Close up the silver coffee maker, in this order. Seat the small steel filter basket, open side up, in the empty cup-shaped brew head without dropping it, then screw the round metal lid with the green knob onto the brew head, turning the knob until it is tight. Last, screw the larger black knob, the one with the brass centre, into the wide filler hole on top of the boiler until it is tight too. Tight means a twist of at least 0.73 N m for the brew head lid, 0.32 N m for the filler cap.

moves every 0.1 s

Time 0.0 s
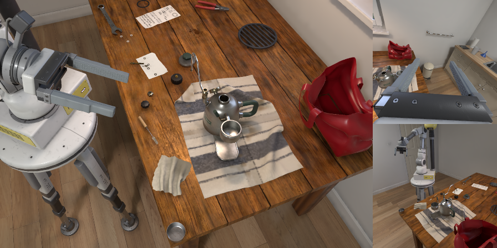C555 R469599333596525484488484402080e364556411

R500500500500500500460
R500500500500500500460
R500500500500500500460
R500500500500500500460
R500500500500500500464
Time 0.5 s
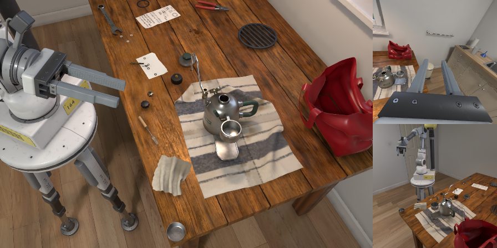C555 R469599333596525484488484402027e364556411

hold
hold
R501501499499499500500
R500500500500500500500
hold
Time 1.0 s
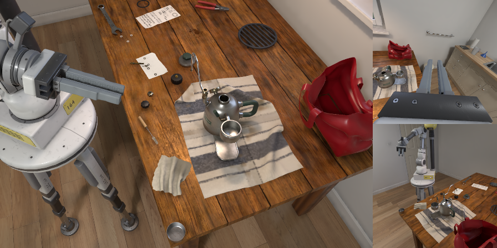C555 R470599333596525485488484402012e364556410

hold
hold
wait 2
Re496500498
Re490501494
Re485502490
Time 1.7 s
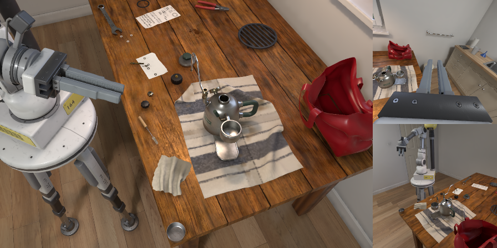C555 R469599333596525484488484402012e362556410

Re484502489
Re484502488
Re483503488
Re482504487
Re482504486
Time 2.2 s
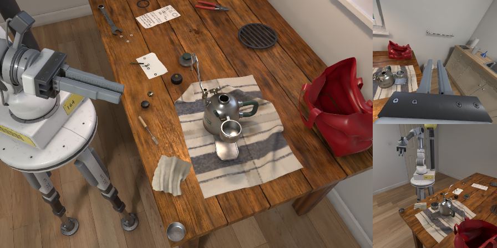C555 R469599333596525484488484402012e354558404

Re483504485
Re485504487
hold
hold
R502507497492499504500
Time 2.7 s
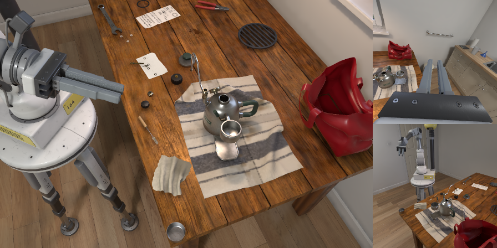C555 R469599333596525484488484402012e348559399

R505516494483498509500
R509531490474496515500
R510544488468493520500
R511553486465491523500
R511555486466489524500
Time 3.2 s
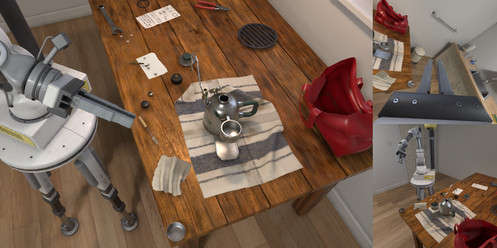C555 R473616328588541478507441419012e359555395

R510557487467487524500
R510559487468485525500
R510559487470483526500
R510558487472481526500
R510558487474479526500
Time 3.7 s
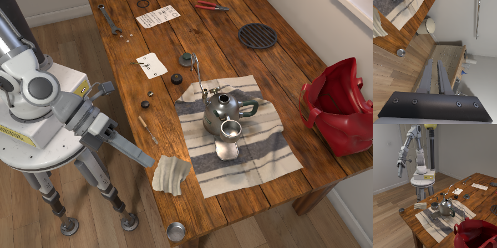C555 R479646321572563471554423468012e385553387

R509557488477478526500
R509557488479477526500
R509557488481476525500
R509558488484474525500e563524488
R509557489486473524500e560529489
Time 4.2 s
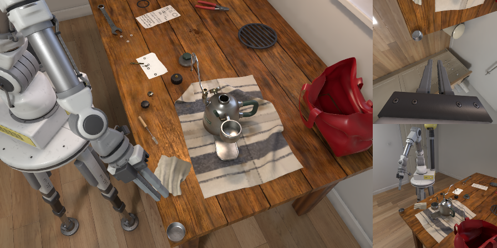C555 R484675315552581472585453522012e417561380

R509557489488472524500e558534489
R508556490490472522500e554537488
R508556490493472521500
R508555490495473520500
R506546492497477515500
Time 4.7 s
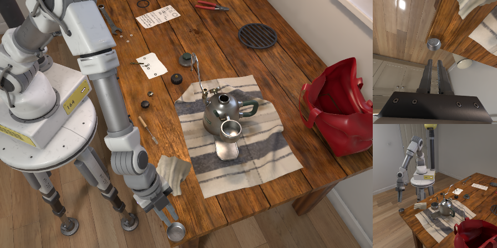C555 R488704310530593478573492568012e445580374

R504536495498483511500
R502520497499491505500
hold
hold
hold
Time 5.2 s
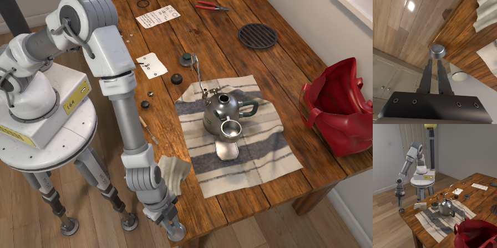C555 R489714308524595481562500579012e451588371

hold
R501505501
R501511503
R502518503
R501521503
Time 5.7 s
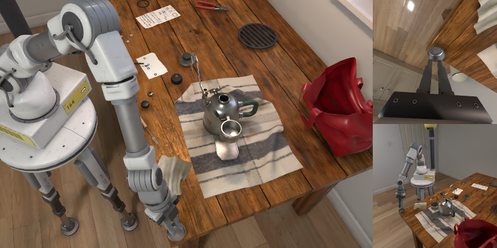C555 R490719310525595481562500579012e452590370

R501523502e507514492
R500521501e506513492
R500518500e504511491
R500512500e501506491
R500507500e500504495
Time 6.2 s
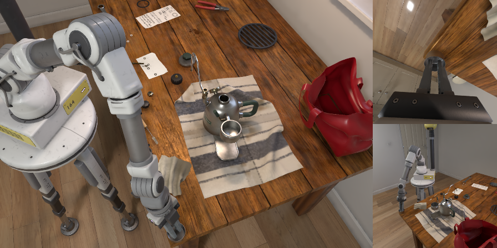C555 R490728310524595481562500579012e454596365

R500503500500500500527e500502497
Re500501499
R500500500
hold
hold
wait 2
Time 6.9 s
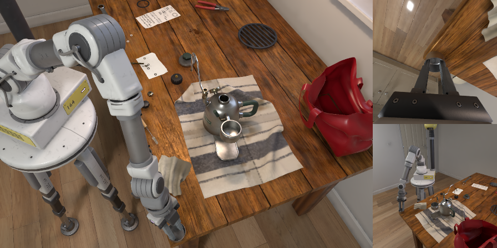C555 R490728310525595481562500579025e454596364

hold
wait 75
R502487503
R504473507
R509460514500498500500
R512456520500497501500
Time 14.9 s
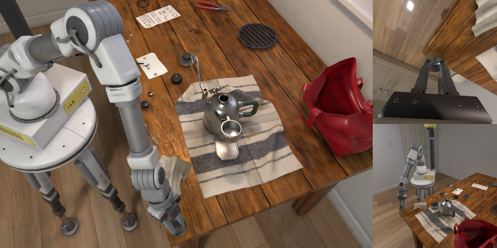C555 R491719313525595481561500579025e453591371

R517455527500496500500
R518458531500495500500
R520463533500494500500e491484539
R523466537500493501500
R525470540500491500500
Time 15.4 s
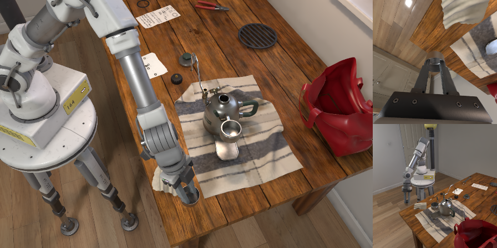C555 R501698329526595483553500585025e448581392

R526473541500490500500
R526478543500490500500
R528481546500489500500
R528485545500488500500e496500523
R529487547500487500500e498502522
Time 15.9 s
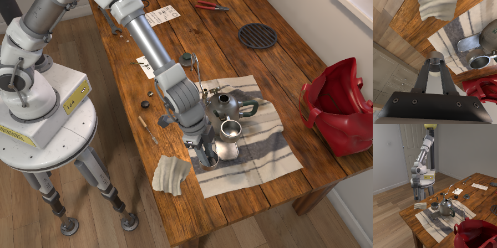C555 R514687351529595488536500593025e443578405

R529491548500487500500e500504520
R528494547500487500500e501505516
R529498547501487500500e504508514
R528502547501487500500
R523506538500489500500
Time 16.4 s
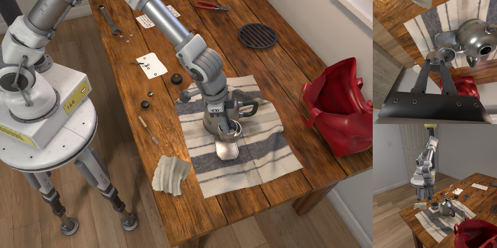C555 R529685375530595496514500599025e445581413

R516509528500492500500
R509506515500496499500
hold
hold
hold
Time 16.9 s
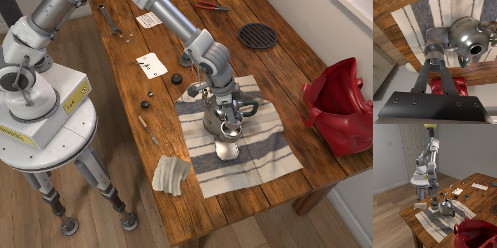C555 R533687383531595497507500600025e446584415

hold
hold
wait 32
R500503500
R499506499
R499511498
